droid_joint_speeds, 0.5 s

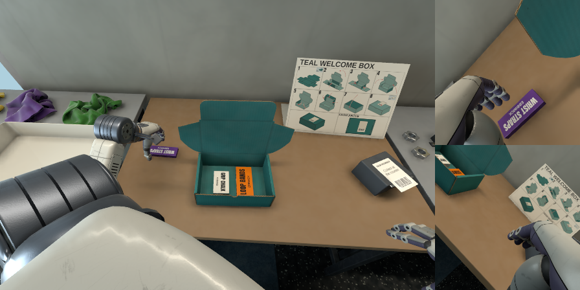R joints 18 66 -32 121 78 -44 -19, 459 -214 155, 13 17 -98, 58 79 21, 96, tips 15 -12 123, 21 106 124, 4 107 125, -13 107 121, -28 104 102. L joints -20 18 47 124 32 -80 -4, 325 520 99, 0 3 -100, -91 -41 -1, 77, tips 15 -1 124, 21 -93 125, 4 -93 125, -12 -93 121, -27 -94 107. Torso joints 741. Base. Head 40 50. Camera 109 49 669, 49 41 -77, 64 -77 0

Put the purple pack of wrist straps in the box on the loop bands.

[0.00, 0.00, 0.00, 0.00, 0.00, 0.00, 0.00, 0.00, 0.000, 0.000, 0.000, 0.000, 0.000, 0.000, 0.000, 0.000, 0.000, 0.000, 0.000, 0.000, 0.000, 0.000, 0.000, 0.24, 0.06, -0.12, -0.31, -0.24, 0.06, 0.19, 0.20, 0.000, 0.000, 0.000, 0.000, 0.000, 0.000, 0.000, 0.000, 0.000, 0.000, 0.000, 0.000, 0.000, 0.000, 0.000, 0.000, 0.000, 0.000, 0.000, 0.00, 0.00]
